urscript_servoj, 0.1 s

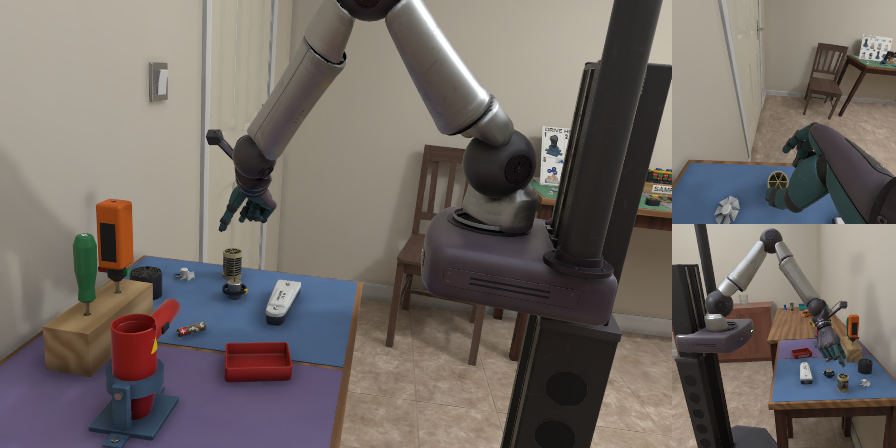R joints -33 46 -32 107 127 -29 -14, 570 -78 129, 49 -9 -87, -14 -99 2, 37, tips 15 11 125, 15 82 125, 6 44 74, -10 40 66, -21 39 59. Torso joints 721. Base. Camera 96 907 463, 24 -93 -29, -96 -27 9
servoj([-0.5737, 0.8077, -0.5619, 1.8745, 2.2235, -0.5097, -0.2399])
rq_move(158)
set_thumb([0.015, 0.011, 0.125])
set_index([0.015, 0.082, 0.125])
set_middle([0.006, 0.044, 0.074])
set_ring([-0.010, 0.040, 0.066])
set_little([-0.021, 0.039, 0.059])
set_torso([0.721])
set_base([0.000, 0.000, 0.0000])

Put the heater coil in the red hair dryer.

servoj([-0.5516, 0.8749, -0.5606, 1.8588, 2.2253, -0.4353, -0.2366])
set_ring([-0.010, 0.040, 0.067])
set_base([0.000, 0.000, 0.0001])
